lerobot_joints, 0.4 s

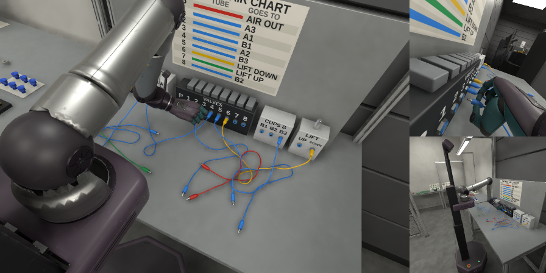R joints -3 77 21 91 80 -81 6, 563 -22 931, 39 -34 -85, 1 -93 37, 2, tips 20 34 106, 20 55 108, 7 45 63, -10 43 56, -22 42 50. Torso joints 882. Base. Camera -39 -272 1584, 61 23 -76, 42 -90 7
{"j1.pos": -3.1, "j2.pos": 76.6, "j3.pos": 21.5, "j4.pos": 90.5, "j5.pos": 80.5, "j6.pos": -80.7, "j7.pos": 5.8, "grip.pos": 2, "thumb_x.pos": 19.6, "thumb_y.pos": 33.7, "thumb_z.pos": 106.1, "index_x.pos": 19.8, "index_y.pos": 55.4, "index_z.pos": 108.3, "middle_x.pos": 6.8, "middle_y.pos": 45.5, "middle_z.pos": 63.0, "ring_x.pos": -9.8, "ring_y.pos": 42.9, "ring_z.pos": 55.9, "little_x.pos": -21.9, "little_y.pos": 41.7, "little_z.pos": 50.4, "t1.pos": 882.4, "forward.pos": 0.0, "left.pos": 0.0, "turn_left.pos": 0.0}

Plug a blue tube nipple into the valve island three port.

{"j1.pos": -2.2, "j2.pos": 76.3, "j3.pos": 22.6, "j4.pos": 88.0, "j5.pos": 83.4, "j6.pos": -80.2, "j7.pos": -1.9, "grip.pos": 0, "thumb_x.pos": 19.1, "thumb_y.pos": 37.7, "thumb_z.pos": 103.1, "index_x.pos": 20.6, "index_y.pos": 46.5, "index_z.pos": 103.1, "middle_x.pos": 6.8, "middle_y.pos": 44.6, "middle_z.pos": 62.6, "ring_x.pos": -10.0, "ring_y.pos": 42.8, "ring_z.pos": 55.7, "little_x.pos": -21.2, "little_y.pos": 40.9, "little_z.pos": 51.1, "t1.pos": 882.4, "forward.pos": 0.1, "left.pos": 0.0, "turn_left.pos": 0.0}
